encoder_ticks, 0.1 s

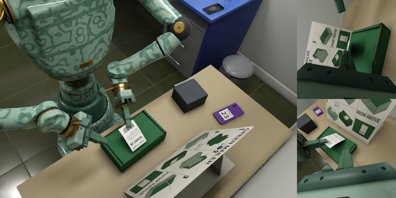R joints 55 55 -74 118 65 -48 27, 460 -130 971, 44 55 -71, 78 -63 0, 0. L joints 75 17 -126 112 135 93 -172, 440 -6 930, 85 -37 -39, -42 -2 -91, 0. Torso joints 399. Base. Camera 820 -301 1761, -41 42 -81, 63 77 8
2668,2674,1210,3392,2786,1498,2361,0,2902,2237,611,3321,3579,3104,93,0,399,0,0,2048

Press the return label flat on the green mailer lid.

2662,2593,1206,3332,2750,1483,2382,0,2887,2242,606,3300,3577,3066,121,0,398,0,0,2048
